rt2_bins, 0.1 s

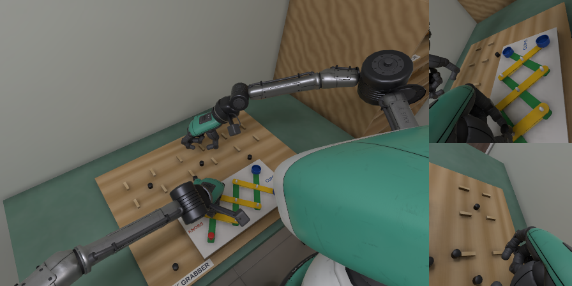R 573 -80 886, 1 0 -100, 58 81 1, 20, tips 17 23 108, 17 72 110, 7 44 74, -10 41 66, -22 39 60. L 388 5 868, 1 0 -100, -56 83 -1, 2, tips 16 -34 124, 16 -59 125, 7 -45 62, -10 -42 56, -22 -42 51. Base. Camera 109 220 1502, 54 -41 -73, -59 -81 2

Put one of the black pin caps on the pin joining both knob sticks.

0 128 128 128 128 128 128 123 129 117 131 128 138 130 128 128 128 128 128 128 128 128 128 128 128 128 128 128 128 255 128 128 128 128 128 128 128 128 128 128 128 128 128 128 128 128 128 128
